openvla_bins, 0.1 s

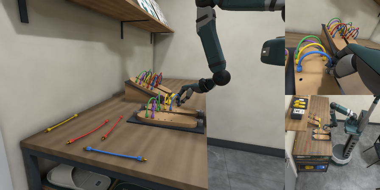R 195 39 896, -53 83 17, -41 -42 81, 2, tips 17 38 125, 24 53 125, 6 56 125. Base. Camera 307, 1 -97 -25

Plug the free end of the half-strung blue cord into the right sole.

127 130 129 128 128 128 0 128 128 128 128 128 128 128 128 128 128 128 128
